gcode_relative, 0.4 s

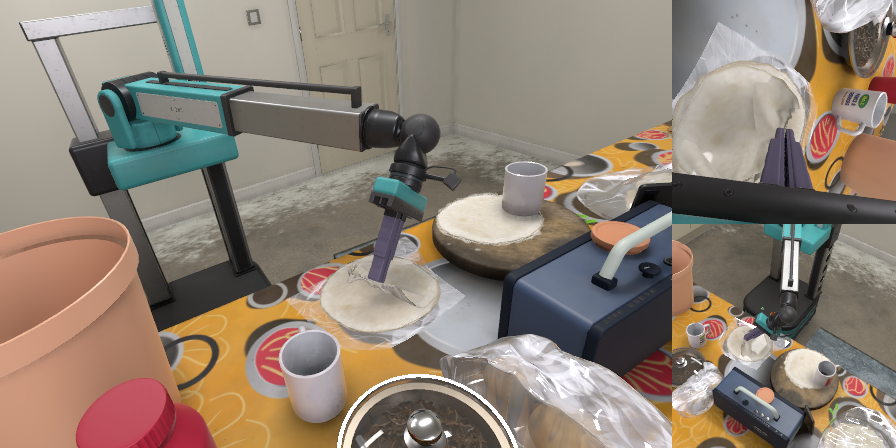R 831 269 801, 26 -58 -77, 29 -72 63, 2. Camera 1330 -21 1246, -79 35 -50, 47 87 -12

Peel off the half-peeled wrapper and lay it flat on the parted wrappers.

G91 G1 X-0.1 Y-0.1 Z-4.7 A-10.4 B-3.7 C1.7 S0.0
